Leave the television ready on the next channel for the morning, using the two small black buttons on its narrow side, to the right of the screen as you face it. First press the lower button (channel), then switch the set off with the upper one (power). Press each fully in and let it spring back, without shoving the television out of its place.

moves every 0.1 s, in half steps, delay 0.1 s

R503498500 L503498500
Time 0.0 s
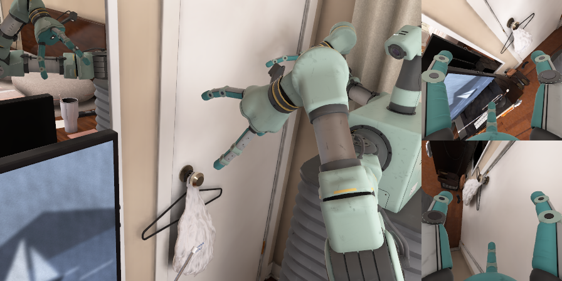C525 R569578545428567484461479590142t500418647i571541647m429541647e635587599 L516572421453567558586518548142t500582647i571459647m429459647e559587347

Lt500492503i496502502m504502502
Lt500463510i487506506m512507506
L504496499t500431507i466516510m532519510
Lt500407489i448526507m550530507
Lt500421477i457521504m541524505
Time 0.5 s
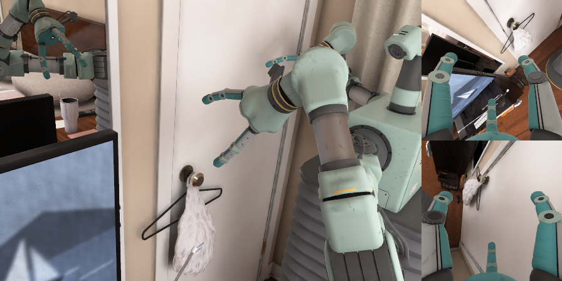C525 R568579545428567484461479590142t500418647i571541647m429541647e635587599 L515572421454567558586518548090t500535657i553467654m446469654e559587347

Li474513501m525515501
Lt500481488
Li492505498m509505497
Lt500506504i488508490m510506490
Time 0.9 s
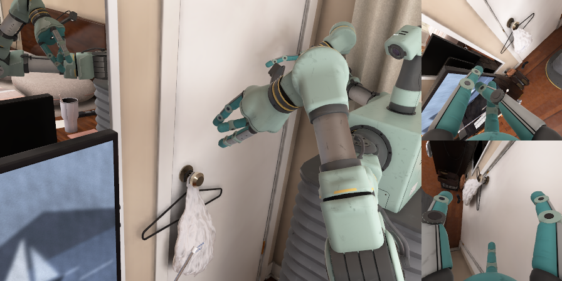C525 R568579545428567484461479590142t500418647i571541647m429541647e635587599 L516572421454567558586518548036t500472634i519484657m479488657e559587347

Lt500517510i493508473m511506473
Lt500524511i500504458m501500459
Lt500520509i509498462m495496464
Lt500517508m494494476
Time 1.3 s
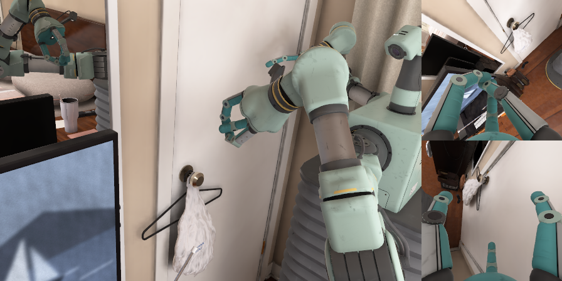C525 R568579545428567484461479590142t500418647i571541647m429541647e635587599 L516572421454567558586518548015t500480638i513495629m488496629e559587347

Lt500510505i501497489m498496486
Lt500507502i502498497
Lt500505501i501499498m498499497
L491502501497500502500
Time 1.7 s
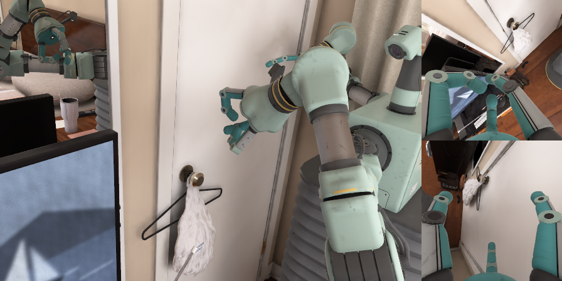C525 R568579545428567484461479590142t500418647i571541647m429541647e635587599 L516572421454567558586518548010t500497646i516491610m484491609e559587347

L474508504492500506500
L449522508485498511500
L427540511479498515500
L413560513477496519500
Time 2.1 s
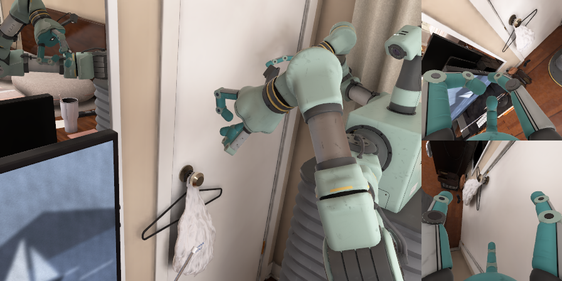C525 R569578545428567484461479590142t500418647i571541647m429541647e635587599 L510574422451568555585523548009t500500646i516490608m483491608e557586347

L411578513475496520500
L414590511477496519500e488514504
L421596510476498518500e488518501
L428600510479498515500
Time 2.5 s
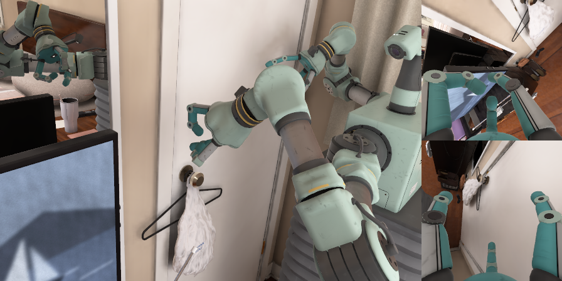C525 R568579545428567484461479590142t500418647i571541647m429541647e635587599 L495587424443569544581538545009t500500646i516490608m483491608e555587348

R504498499 L433604509481498514500
L439608507483498515500
L443610507483498515500
L449606508485498513500e480510507
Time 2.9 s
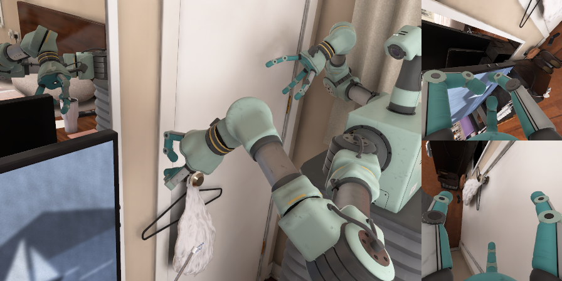C525 R569578545428567484461479590142t500418647i571541647m429541647e635587599 L483605425437569536577549541009t500500646i516490608m483491608e554589348

L455600506485498511500e474510509
Re497502500 L462586505489498508500e473512510
L471570504490498507500
L482546503
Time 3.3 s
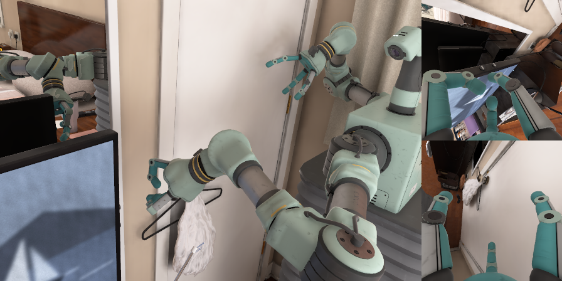C525 R569578545428567484461479590142t500418647i571541647m429541647e635587599 L475621426433568530574557537009t500500646i516490608m483491608e551591349

hold
L500508500
hold
hold
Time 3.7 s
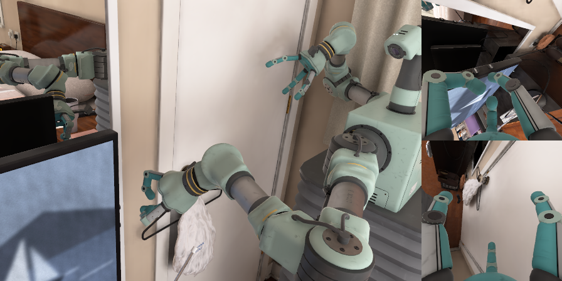C525 R569579545428567484461479590142t500418647i571541647m429541647e635587599 L473626426431567529572558537009t500500646i516490608m483491608e550591350

hold
hold
L503496500
L503494500
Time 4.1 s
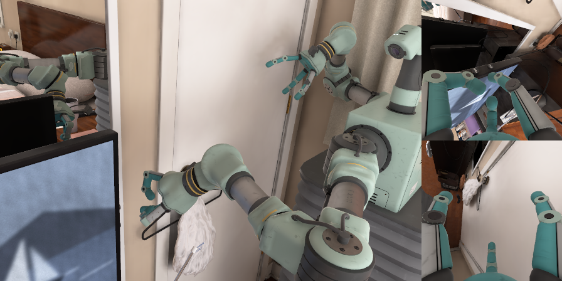C525 R569579545428567484461479590142t500418647i571541647m429541647e635587599 L472626426431567529572558537009t500500646i516490608m483491608e550591350

L506492501
hold
hold
hold
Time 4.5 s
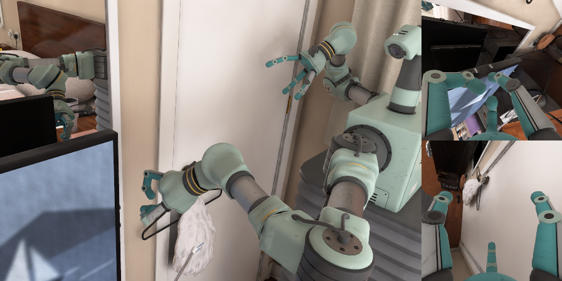C525 R569578545428567484461479590142t500418647i571541647m429541647e635587599 L473626427431567529572558537009t500500646i516490608m483491608e550591350

L494506505
L483518510
L468534518
L460546524
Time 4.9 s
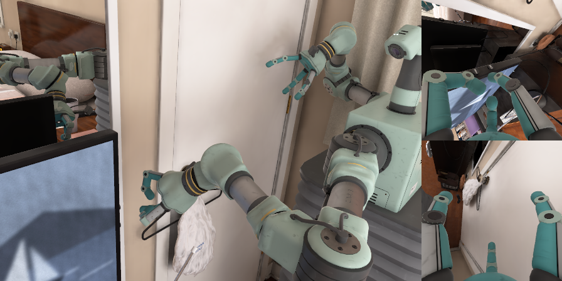C525 R569578545428567484461479590142t500418647i571541647m429541647e635587599 L471628428432567529572558537009t500500646i516490608m483491608e547591351

L457550526
L459548522
L466536515
L474524504
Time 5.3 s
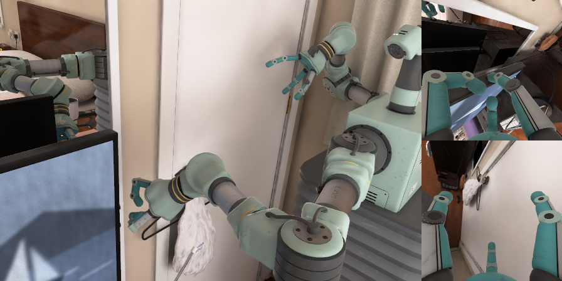C525 R568579545428567484461479590142t500418647i571541647m429541647e635587599 L464636432432567529573558537009t500500646i516490608m483491608e540591355

L481510494
L483502487
L487498485
L489496485e503506498
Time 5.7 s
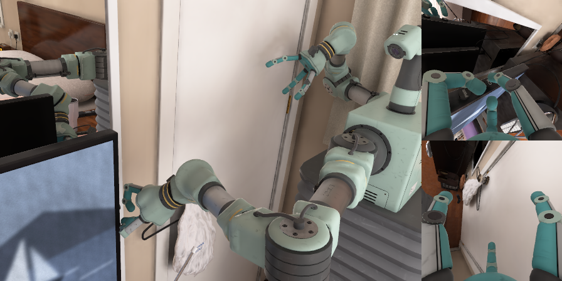C525 R569578545428567484461479590142t500418647i571541647m429541647e635587599 L460639431431567529572558537009t500500646i516490608m483491608e539591356

L493496487
L496496491
L498496494
hold
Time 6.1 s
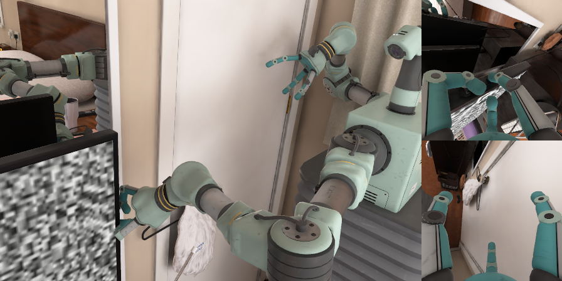C525 R569578545428567484461479590142t500418647i571541647m429541647e635587599 L458639429432567529573558537010t500501647i516490608m483491608e540592355

Lt500498500
hold
hold
L498498497t500497499
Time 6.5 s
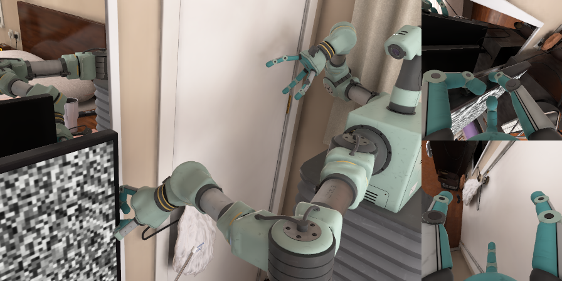C525 R569578545428567484461479590142t500418647i571541647m429541647e634587599 L458638429432567529573558537010t500501648i516490608m483491608e540592355

L496498495t500497498
hold
hold
Lt500496498
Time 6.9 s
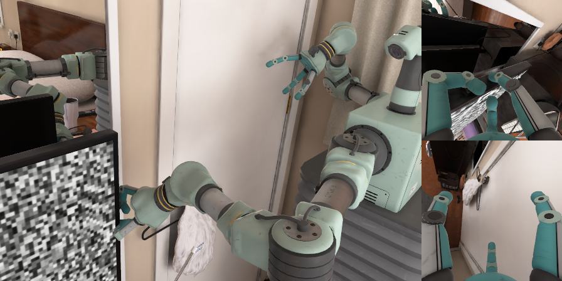C525 R569578545428567484461479590142t500418647i571541647m429541647e634587599 L458638429432567529573558536011t500502648i516490608m483491608e540592355

Lt500495497
hold
hold
L509496506t500494497
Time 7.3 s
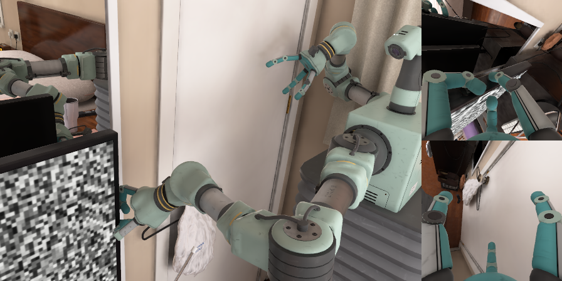C525 R569579545428567484461479590142t500418647i571541647m429541647e634587599 L458639429432567529573558536011t500502647i516490608m483491608e540592355

L517490517
L522472521t500494497
L520450520
L513434511t500501500
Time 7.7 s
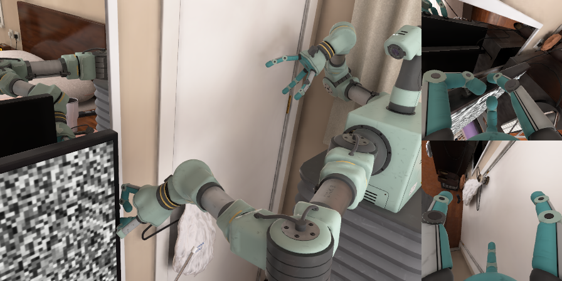C525 R568579545428567484461479590142t500418647i571541647m429541647e634587599 L460637431431567529572558537012t500496645i516490608m483491608e539591355

L504430502t500503502
L496446491t500504502
L489468485
L487486482
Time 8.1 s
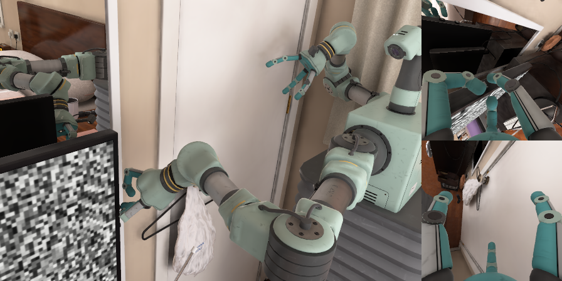C525 R569578545428567484461479590142t500418647i571541647m429541647e635587599 L460627431432567529572558537010t500499646i516490608m483491608e539590355

L489494485e503508500
L492496489
L494496492
L497496492
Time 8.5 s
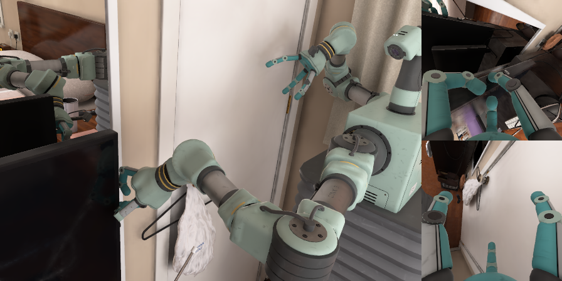C525 R569579545428567484461479590142t500418647i571541647m429541647e635587599 L458626429432567529573558537010t500501647i516490608m483491608e540591355

Lt500498499
Lt500497499
hold
Lt500496498
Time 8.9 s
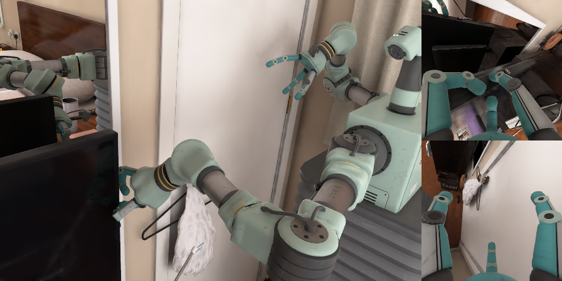C525 R569578545428567484461479590142t500418647i571541647m429541647e634587599 L458626429432567529573558536011t500503648i516490608m483491608e540591355

Lt500495498
hold
Lt500494497
Lt500494497
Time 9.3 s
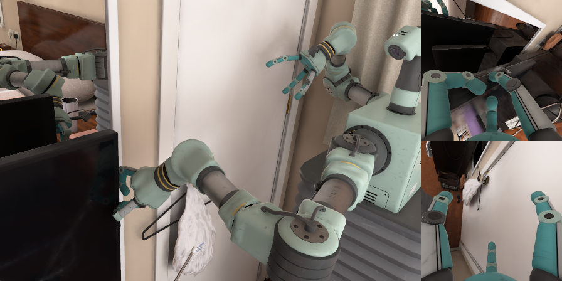C525 R569578545428567484461479590142t500418647i571541647m429541647e634587599 L458626429432567529573558536011t500502648i516490608m483491608e540591355

L503498500
L513496508t500493497
L528492514498502501500t500493496
L544484520498504501500
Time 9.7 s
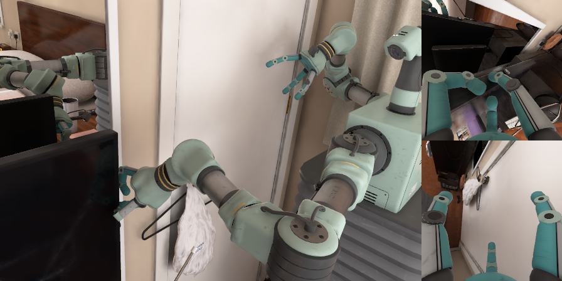C525 R569579545428567484461479590142t500418647i571541647m429541647e634587599 L459626429432567529573558537010t500499647i516490608m483491608e540591355

L559472517500506500500
L570460508500508500500t500502501
L579448497500512500500t500504502
L584438483500514500500e559504469
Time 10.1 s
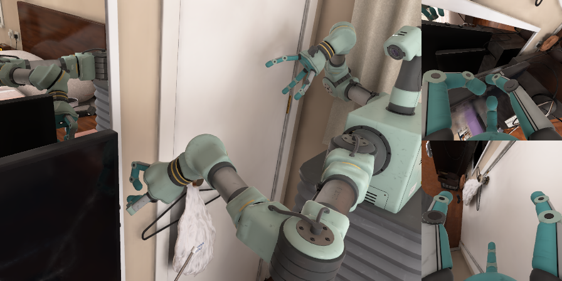C525 R569578545428567484461479590142t500418647i571541647m429541647e635587599 L468622432432567531574559534012t500496645i516490608m483491608e544590353

L583436475500516500500t500503502e563508471
L573440472500514500500
L554454476500512500500
L532472487
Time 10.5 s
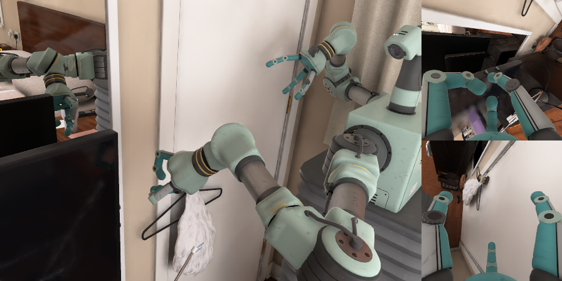C525 R569578545428567484461479590142t500418647i571541647m429541647e635587599 L481612428435567536576559528009t500500647i516490608m483491608e555591348

L515486494
hold
hold
hold
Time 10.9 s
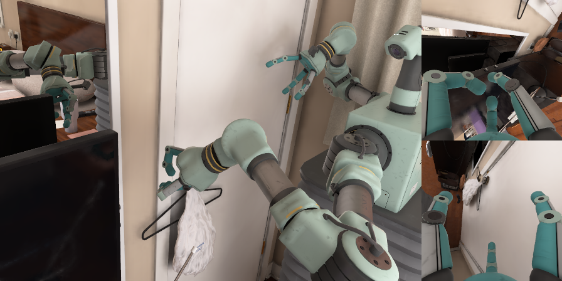C525 R568579545428567484461479590142t500418647i571541647m429541647e635587599 L483610427436567538577559526009t500500647i516490608m483491608e556591347

hold
hold
hold
hold
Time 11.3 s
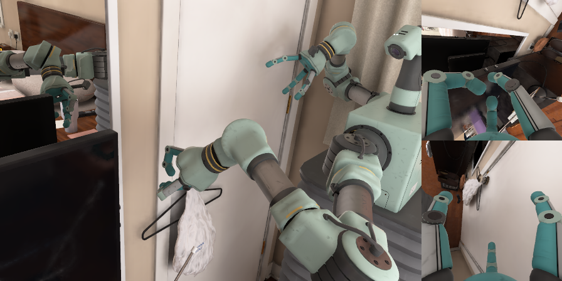C525 R569578545428567484461479590142t500418647i571541647m429541647e635587599 L483610427436567538577559526009t500500647i516490608m483491608e557591347

hold
hold
hold
hold
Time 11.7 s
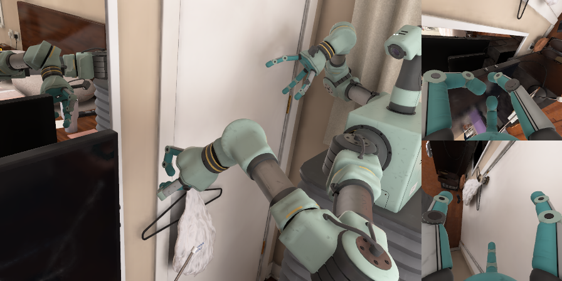C525 R569578545428567484461479590142t500418647i571541647m429541647e635587599 L483610427436567538577559526009t500500647i516490608m483491608e556591347

hold
hold
hold
hold
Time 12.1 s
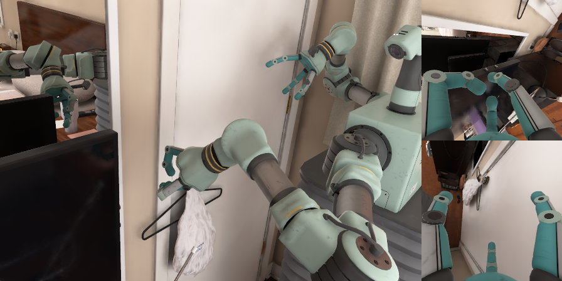C525 R569578545428567484461479590142t500418647i571541647m429541647e635587599 L483610427436567538577559526009t500500647i516490608m483491608e556591347

hold
hold
hold
hold
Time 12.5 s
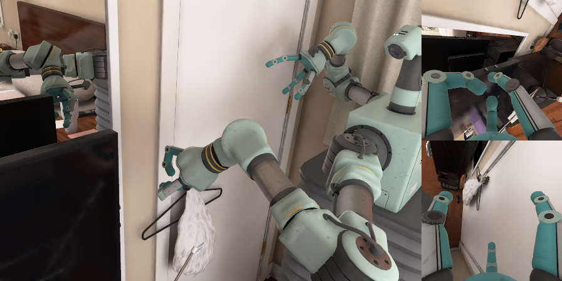C525 R569578545428567484461479590142t500418647i571541647m429541647e635587599 L483610427436567538577559526009t500500647i516490608m483491608e556591347

done
